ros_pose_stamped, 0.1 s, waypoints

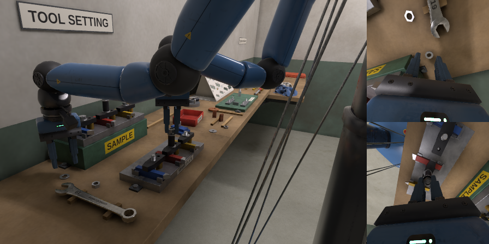R 371 55 121, 0 0 -100, 84 54 0, 18. L 583 265 56, 0 0 -100, 51 86 0, 38. Base. Camera 50 645 375, 41 -85 -33, -90 -44 3
right_pose: {position: {x: 0.3713, y: 0.0550, z: 0.1208}, orientation: {x: -0.481, y: -0.877, z: 0.000, w: 0.000}}
right_gripper: {position: 0.0180}
left_pose: {position: {x: 0.5833, y: 0.2653, z: 0.0562}, orientation: {x: 0.262, y: 0.965, z: -0.002, w: 0.002}}
left_gripper: {position: 0.0383}
base: {forward: 0.0000, left: 0.0000, turn_left: 0.000}

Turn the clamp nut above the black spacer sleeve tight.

right_pose: {position: {x: 0.3715, y: 0.0550, z: 0.1216}, orientation: {x: -0.685, y: -0.728, z: 0.000, w: 0.000}}
right_gripper: {position: 0.0102}
left_pose: {position: {x: 0.5836, y: 0.2650, z: 0.0558}, orientation: {x: 0.264, y: 0.965, z: -0.002, w: 0.002}}
base: {forward: 0.0005, left: 0.0001, turn_left: 0.000}
